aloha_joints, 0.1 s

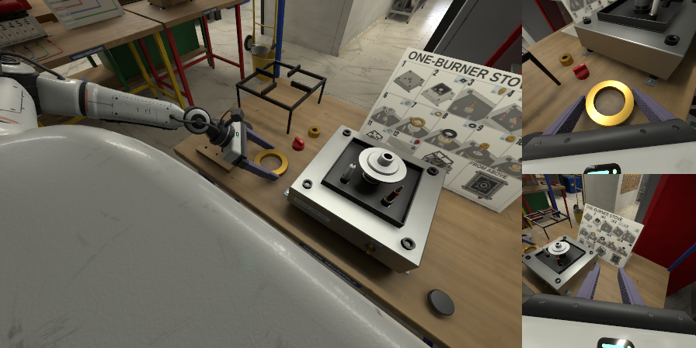R joints 120 101 -96 127 -79 56 0, 457 -334 1113, 73 40 -56, 48 -88 -1, 42. L joints 52 83 -83 113 -76 19 -39, 460 273 818, 51 -54 -67, -73 -68 0, 111. Torso joints 340. Base. Camera 127 46 1300, 46 37 -81, 63 -78 0
[0.901, 1.442, -1.448, 1.967, -1.330, 0.328, -0.676, 0.87, 2.088, 1.767, -1.671, 2.215, -1.381, 0.977, -0.006, 0.33, 0.340, 0.000, 0.000, 0.000]

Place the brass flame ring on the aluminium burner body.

[0.908, 1.448, -1.442, 1.973, -1.323, 0.342, -0.670, 0.79, 2.088, 1.767, -1.671, 2.215, -1.382, 0.977, -0.006, 0.33, 0.340, 0.000, 0.000, 0.000]
